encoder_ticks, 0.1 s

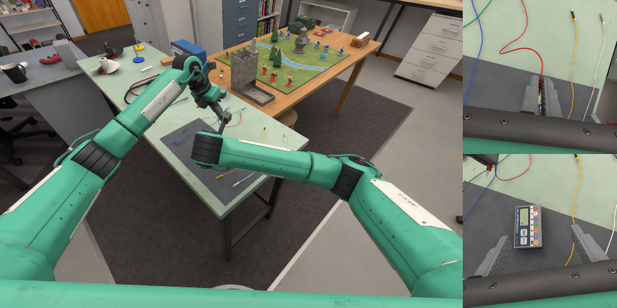R joints 61 9 -79 102 -164 105 90, 604 41 88, 69 -16 -70, -23 -97 -1, 85. L joints 64 18 -49 71 -110 88 3, 740 67 126, 11 -43 -90, -61 -74 28, 5. Torso joints 604. Camera 134 3 590, 66 2 -75, 4 -100 0
2746,2146,1152,3203,187,3242,3070,85,2775,2251,1494,2857,791,3046,2087,5,604

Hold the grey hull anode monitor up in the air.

2778,2084,1090,3101,203,3244,3150,85,2818,2188,1523,2718,852,3021,1922,0,606
